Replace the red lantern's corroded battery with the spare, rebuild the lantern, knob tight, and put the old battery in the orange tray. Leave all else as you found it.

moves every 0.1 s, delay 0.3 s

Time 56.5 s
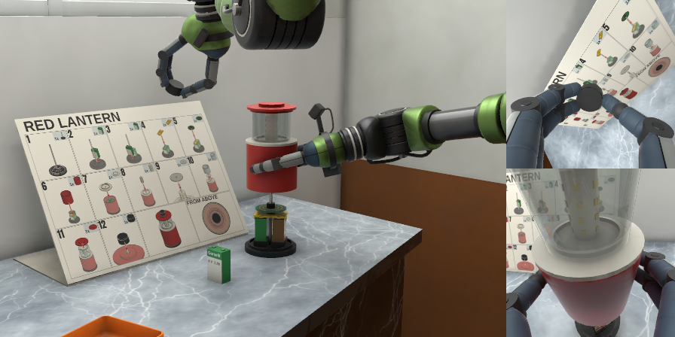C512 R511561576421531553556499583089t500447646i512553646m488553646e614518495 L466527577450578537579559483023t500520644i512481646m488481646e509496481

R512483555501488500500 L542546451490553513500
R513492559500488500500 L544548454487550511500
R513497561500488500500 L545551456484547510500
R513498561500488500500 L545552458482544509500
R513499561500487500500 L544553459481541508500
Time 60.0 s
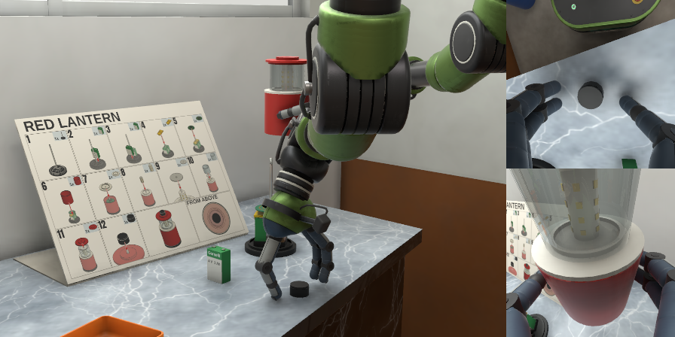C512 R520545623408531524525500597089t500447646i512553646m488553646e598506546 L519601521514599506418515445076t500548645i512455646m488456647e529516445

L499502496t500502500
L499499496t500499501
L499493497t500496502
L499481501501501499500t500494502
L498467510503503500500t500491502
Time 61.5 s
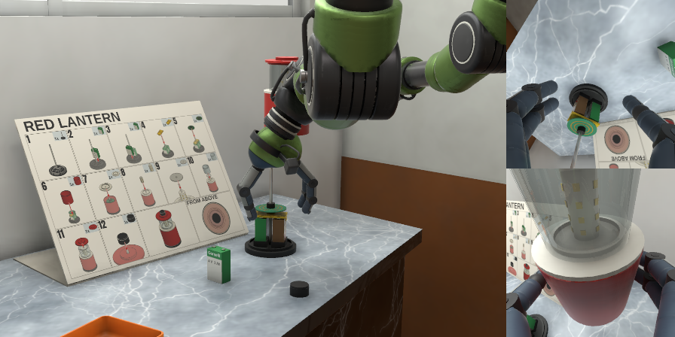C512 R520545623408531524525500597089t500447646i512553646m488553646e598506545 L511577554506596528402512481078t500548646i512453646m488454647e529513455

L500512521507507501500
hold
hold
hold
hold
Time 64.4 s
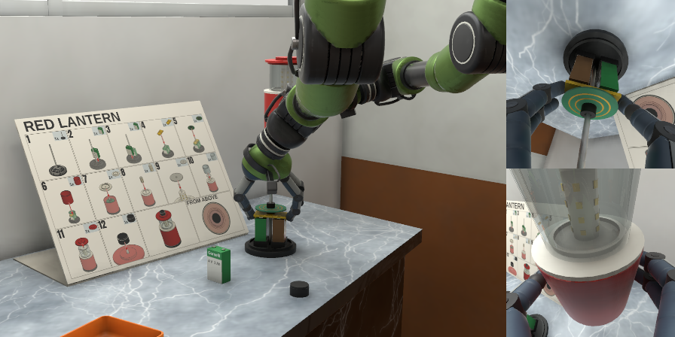C512 R520545623408531524525500597089t500447646i512553646m488553646e598506545 L509587578507591542400507502061t500537646i512464647m488454647e527505473

hold
hold
hold
L500499500
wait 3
L500495499
Rm500472499 L500490499
L500485499
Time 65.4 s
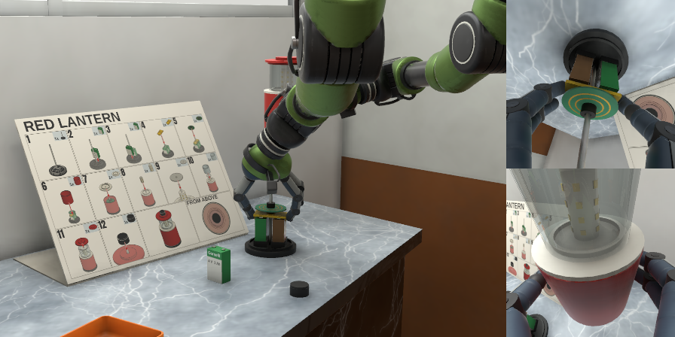C512 R520545623408531524525500597089t500447646i512553646m488553646e598506545 L509587578507591541400507502061t500537645i512465648m488454647e527504474

L500480499
L500471499
L500462499
L500456499
L500453499
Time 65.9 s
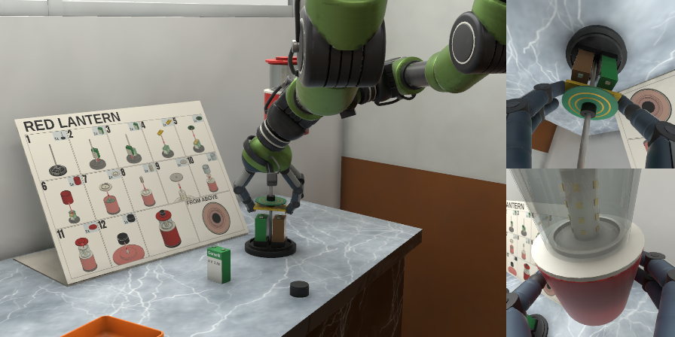C512 R520545623408531524525500597089t500447646i512553646m488553646e598506545 L509584578507591541400507502061t500537645i512465648m488454647e527505472

L500452499
L500451498
L500449495
L500450488
L503464472
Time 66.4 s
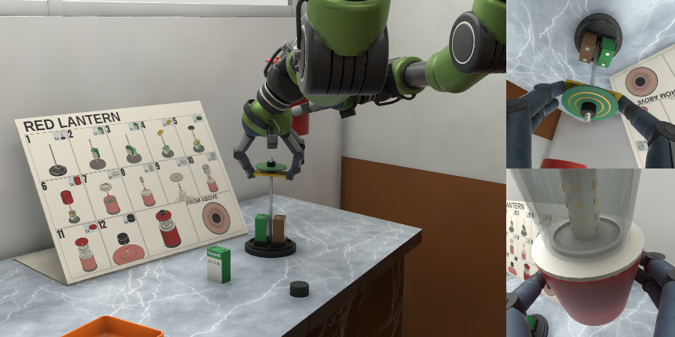C512 R520545623408531524525500597089t500447646i512553646m488553646e598506545 L509565578507591542400507502061t500536645i512465648m488454647e528507468

L506484455
L509510445
L510528443
L510541446500499500500
L510547448
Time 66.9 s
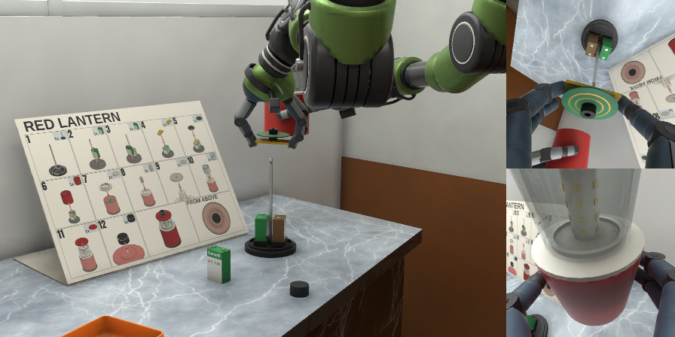C512 R520545623408531524525500597089t500447646i512553646m488553646e598506545 L510551571507591542400507502061t500536645i512465648m488454647e528510462

L510550450
L510550450
L510550450
L510550449
L509549449
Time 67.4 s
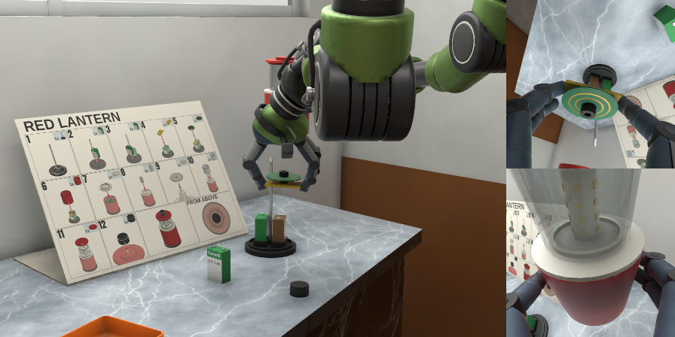C512 R520545623408531524525500597089t500447646i512553646m488553646e598506545 L514568548507591542400507501061t500536645i512465648m488454647e530517440

L509547451
L508540458500501500500
L506532467
L503519479
L502509489
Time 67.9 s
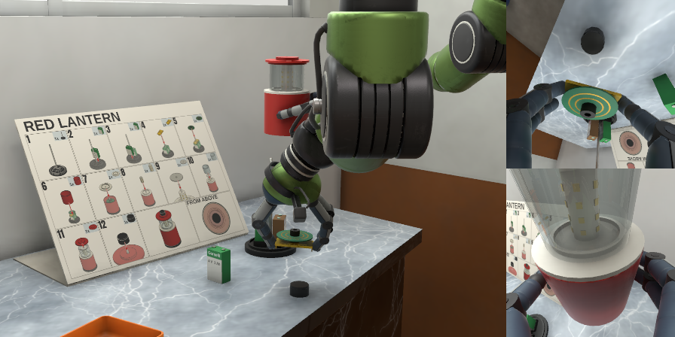C512 R520545623408531524525500597089t500447646i512553646m488553646e598506546 L518586530507591542400507501061t500536645i512465648m488454647e530518422

L501503495
hold
hold
hold
L500506499500500498500
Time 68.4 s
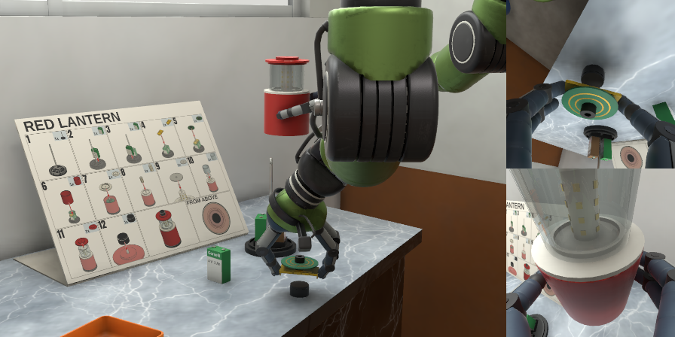C512 R520545623408531524525500597089t500447646i512553646m488553646e598506546 L519595521507591541400507502061t500536645i512465648m488454647e530518415

L500512499500500497500
L500516499500500497500
L500514499
L500509499
hold
L500501499
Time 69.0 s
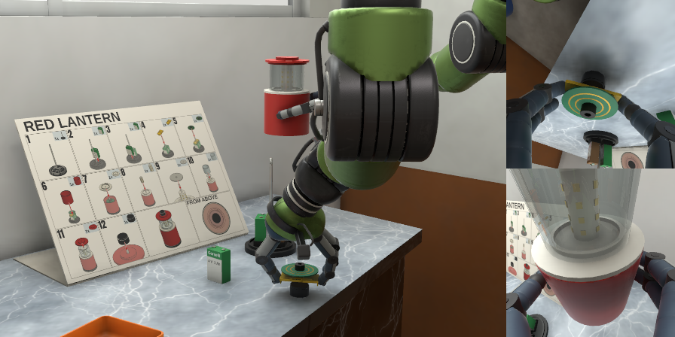C512 R520545623408531524525500597089t500447646i512553646m488553646e598506546 L519598522509591541400510502061t500536645i512465648m488454647e530518416

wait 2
Lt500499500i500501499
Lt500501500i500501500
Lt500502500i500499500m500498500
Lt500502500i500498500m500497500
Lt500503500i500497500m500495500
Lt500508500i500491500m500495500
L500499499t500507500i500493499m500498500
Lm500502500
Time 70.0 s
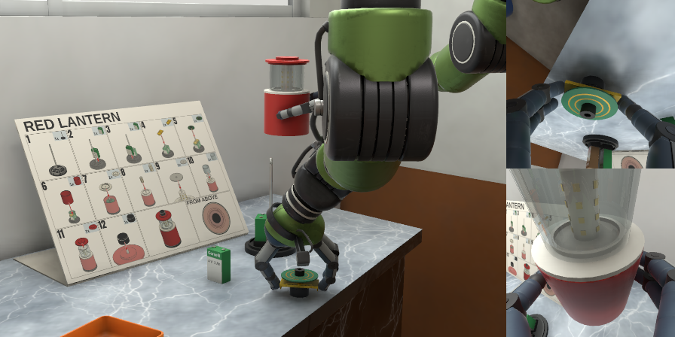C512 R520545623408531524525500597089t500447646i512553646m488553646e598506546 L519600522510591541401510502065t500539645i512462648m488452647e530518417

L500498499m500505500
L500497498m500506500
L500491497
L499481495
L501468499499504502500
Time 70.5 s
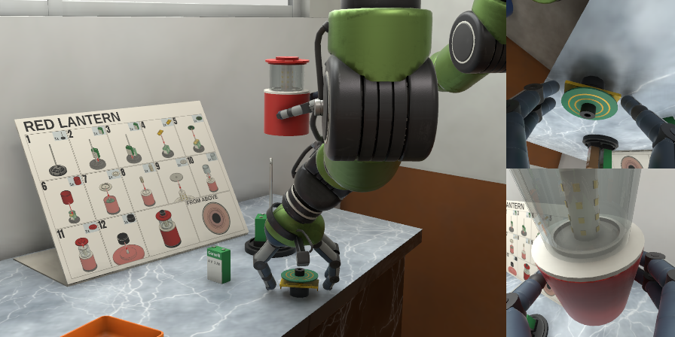C512 R520545623408531524525500597089t500447646i512553646m488553646e598506546 L519600521510591541401510502076t500546645i512455647m488451647e530518417

L503456508497511506500
L507452525493523513500
L509455541487534521500
L510463554483542527500
L508472559480545532500
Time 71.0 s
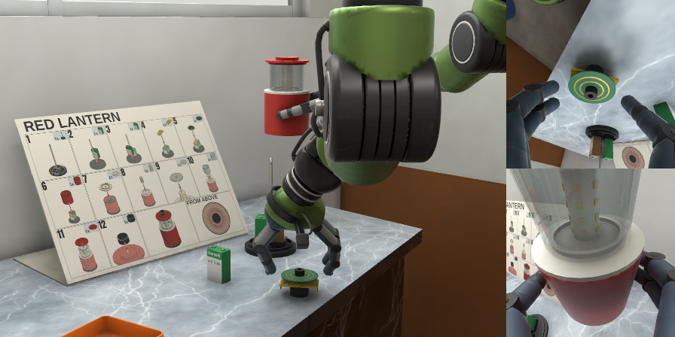C512 R520545623408531524525500597089t500447646i512553646m488553646e598506546 L519592521509591540400508505075t500546645i512455647m488455647e530518414

L507479559479546534500
L505483558478546535500
L505485556477545536500
L504486555477545536500
L504487554477544537500
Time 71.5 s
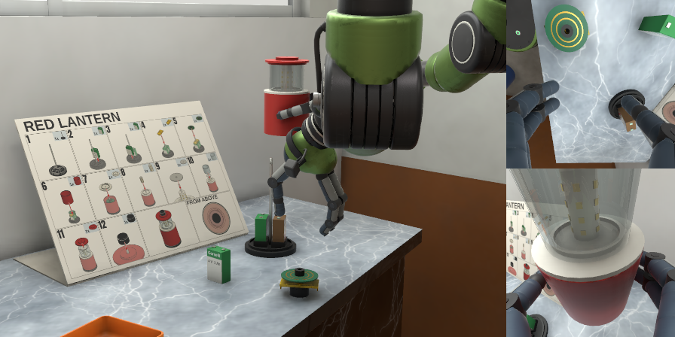C512 R520545623408531524525500597089t500447646i512553646m488553646e598506546 L522578541490598517420482558075t500546645i512455647m488455647e531517436

L504487553477544537500
L505488547479540534500
L504490538483533528500
L503493526488523519500
L501495514494513511500
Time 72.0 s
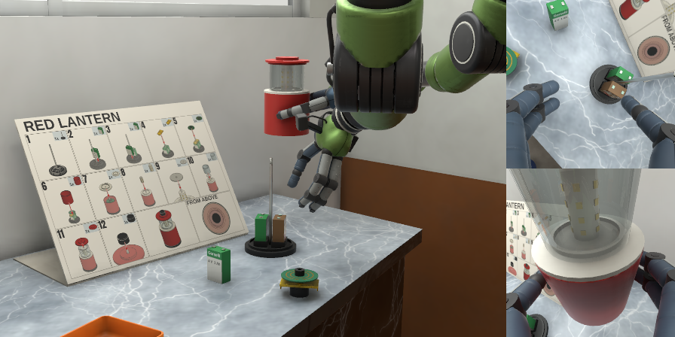C512 R520545623408531524525500597089t500447646i512553646m488553646e598506545 L523572564448585505482483597075t500546645i512455647m488455647e538511461

hold
L500499500
hold
hold
R500499499
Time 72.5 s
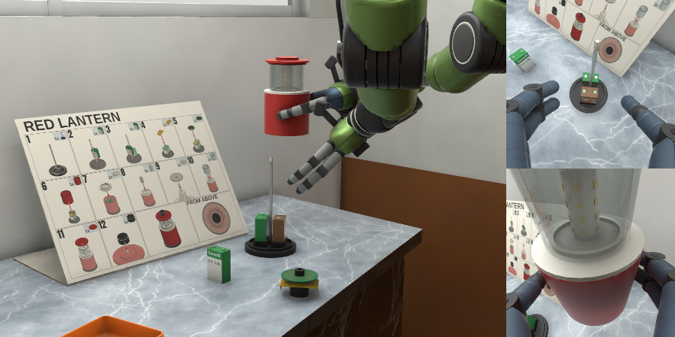C512 R520545623408531524525500597089t500447646i512553646m488553646e598506545 L523569575429569511516500599075t500546645i512455647m488455647e541506470

R500504499e499504502 L500504498e500505501
R500512498e500513502 L500512498e500513501
R500521498e499520502 L500522498e500521502
R500528498e499524503 L500529499e500524503
R500531499e499525504 L500531499e500525504
R500530499e499525504 L500529499e500526503
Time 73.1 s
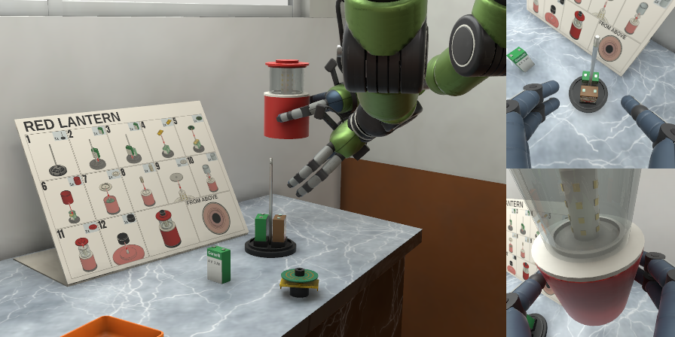C512 R520546623408531524525500597089t500447646i512553646m488553646e598507546 L524571575429569512516500599075t500546645i512455647m488455647e541507470

R500523499e500526502 L500523499e500527501
R500513498e500521500 Le499522499
hold
L500500499
hold
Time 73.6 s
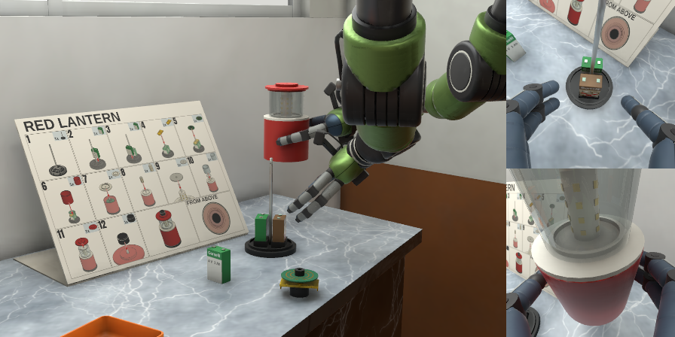C512 R520558623408531524525500597089t500447646i512553646m488553646e597518546 L524583575429569512516500599075t500546645i512455647m488455647e541517471

hold
hold
L494506500t500492500i500508500m500507500
L487511501t500488500i500512500m500512500
L482517501t500488500i500512500m500512500
L480518502t500496500i500503500m500503500
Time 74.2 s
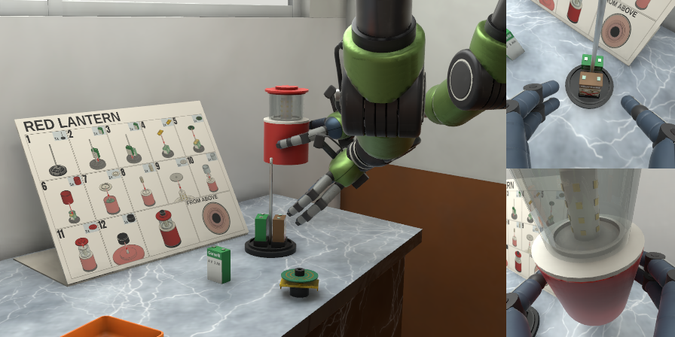C512 R520560623408531524525500597089t500447646i512553646m488553646e598521545 L524584575429569512516500599074t500546645i512455647m488455647e541521470

L481517502t500486497i500511498m500510498
L484515501t500496499i500503499m500504499
L490510500t500488497i500510498m500511498
Lt500505502i500498501m500498501
Lm500497501
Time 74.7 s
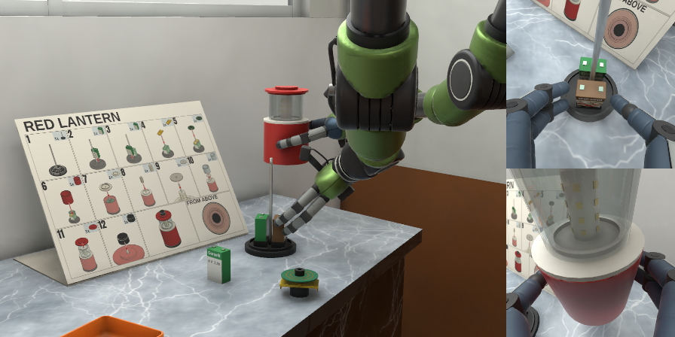C512 R520560623408531524525500597089t500447646i512553646m488553646e598521545 L517591576429569511516500599043t500529644i512469646m488469646e539519473

L499499499
hold
Lt500501500
hold
Lt500495500i500504500m500504500
